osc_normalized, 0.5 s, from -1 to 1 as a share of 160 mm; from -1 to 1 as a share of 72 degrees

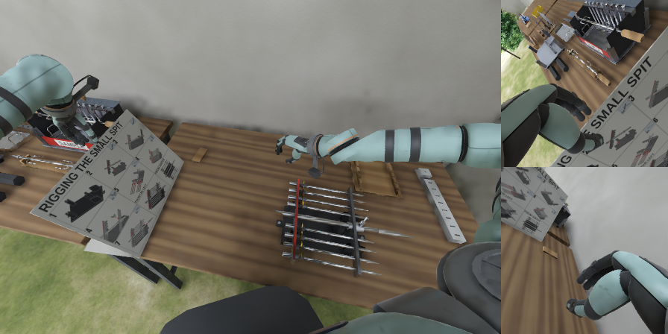R 493 -241 223, 30 17 -94, 81 47 34, 26, tips 13 20 104, 18 59 106, 3 59 106. L 620 306 300, -8 -23 -97, -46 -85 25, 32, tips 13 -17 105, 18 -61 105, 3 -62 105. Base. Camera 88 -21 681, 64 -17 -75, -25 -97 1

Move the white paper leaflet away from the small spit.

[0.000, 0.000, 0.000, 0.000, 0.000, 0.000, 0.34, 0.000, 0.000, 0.000, 0.000, 0.000, 0.000, 0.000, 0.000, 0.000, 0.039, 0.122, -0.078, -0.003, 0.027, 0.065, 0.21, 0.000, 0.000, 0.000, 0.000, 0.000, 0.000, 0.000, 0.000, 0.000, 0.000, 0.000, 0.000]
